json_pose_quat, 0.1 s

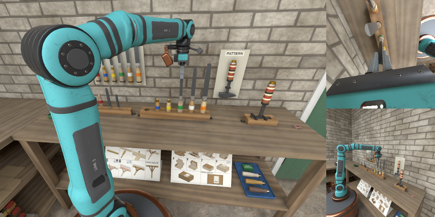R 417 -476 268, 1 0 -100, -92 40 -1, 12. Camera -296 -140 507, 83 -26 -49, -31 -95 -1
{"arm": {"position": [0.417, -0.476, 0.268], "rotation": [0.001, -0.548, 0.837, -0.003], "gripper": 0.012}}

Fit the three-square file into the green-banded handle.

{"arm": {"position": [0.419, -0.477, 0.249], "rotation": [0.002, -0.548, 0.837, 0.001], "gripper": 0.000}}
